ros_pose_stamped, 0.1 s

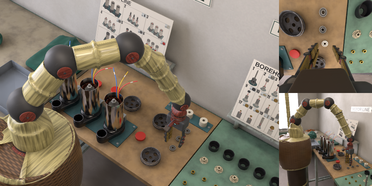R 532 -355 77, 0 0 -100, 0 -100 0, 54. Base. Camera -481 -851 1594, 56 39 -73, 60 -80 4
pose: {position: {x: 0.5325, y: -0.3550, z: 0.0766}, orientation: {x: -1.000, y: 0.002, z: -0.001, w: 0.001}}
gripper: {position: 0.0538}
base: {forward: 0.0000, left: 0.0000, turn_left: 0.000}

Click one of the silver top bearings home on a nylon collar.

pose: {position: {x: 0.5321, y: -0.3541, z: 0.0727}, orientation: {x: -1.000, y: 0.003, z: -0.001, w: 0.002}}
